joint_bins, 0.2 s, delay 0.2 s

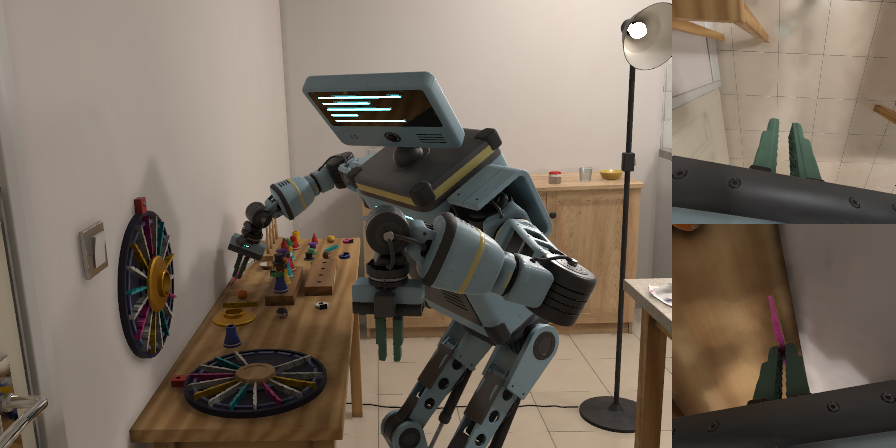R joints 107 105 -101 99 -103 46 -61, 362 -681 37, 35 -19 -92, 81 -44 40, 6. L joints 90 71 -39 103 86 -114 76, 457 463 214, 0 0 -100, -77 64 0, 13. Torso joints 370. Base. Camera 979 1383 678, -42 -88 -23, -90 44 -5

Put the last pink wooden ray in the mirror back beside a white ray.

131 130 150 146 130 160 144 0 128 128 128 128 128 128 128 30 128 128 128 128
